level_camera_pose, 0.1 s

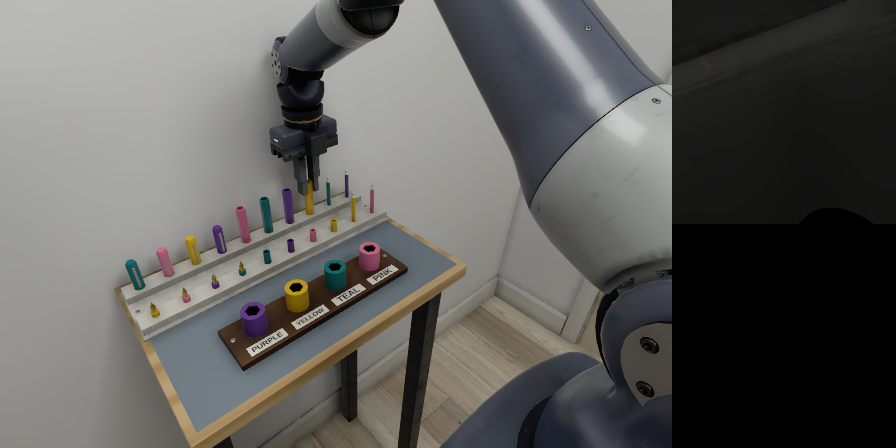R -63 374 667, 0 100 0, 79 0 61, 14. Base. Camera 434, -2 57 82, 100 3 0
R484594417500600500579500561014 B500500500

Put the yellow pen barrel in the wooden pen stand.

R484590417500600500579500561000
